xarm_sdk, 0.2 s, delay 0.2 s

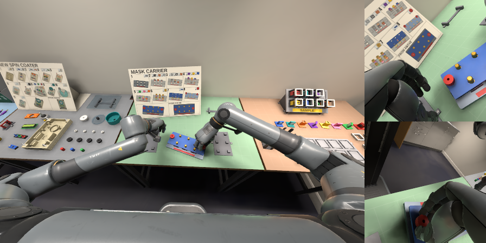R 422 -100 48, 0 0 -100, -51 86 0, 18, tips 17 30 123, 25 65 125, 6 63 124, -14 43 56. L 464 130 84, 0 0 -100, -95 32 0, 38, tips 17 -18 124, 26 -72 124, 6 -72 124, -13 -40 67. Base. Camera 125 2 619, 62 2 -78, 3 -100 0
right.set_servo_cartesian([421.7, -99.7, 48.4, -179.9, 0.2, -149.0])
right.set_gripper_position(157)
right.move_thumb(17.4, 29.9, 123.2)
right.move_index(25.2, 65.4, 124.7)
right.move_middle(5.6, 62.9, 124.4)
right.move_ring(-13.6, 43.0, 56.5)
left.set_servo_cartesian([463.9, 129.7, 84.1, 179.9, -0.2, -108.7])
left.set_gripper_position(336)
left.move_thumb(16.8, -17.9, 123.5)
left.move_index(25.9, -72.4, 123.8)
left.move_middle(5.6, -72.3, 124.5)
left.move_ring(-13.1, -40.2, 66.8)
base.move(0.0, 0.0, 0.0)

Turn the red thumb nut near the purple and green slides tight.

right.set_servo_cartesian([422.0, -99.7, 48.0, -180.0, 0.2, -149.0])
right.set_gripper_position(24)
right.move_thumb(17.9, 38.9, 120.9)
right.move_index(25.1, 60.8, 123.6)
right.move_middle(5.6, 57.8, 122.5)
right.move_ring(-13.4, 42.6, 56.5)
left.set_servo_cartesian([471.6, 93.1, 76.4, 179.8, -0.3, -94.4])
left.set_gripper_position(309)
left.move_thumb(16.8, -20.3, 124.0)
left.move_index(25.8, -73.9, 125.1)
left.move_middle(5.6, -73.6, 124.8)
left.move_ring(-13.1, -40.3, 66.8)
